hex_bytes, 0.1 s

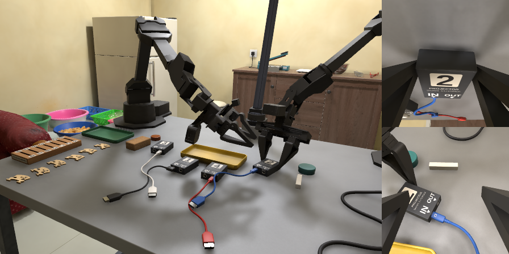R 150 244 694, 76 59 -28, -32 -3 -95, 66. L 223 324 740, -37 84 -40, 72 -1 -69, 46. Camera 1122, 0 29 96, 100 -1 0

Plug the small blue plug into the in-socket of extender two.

80080080080080080000080B7FF7FE7FE812813000
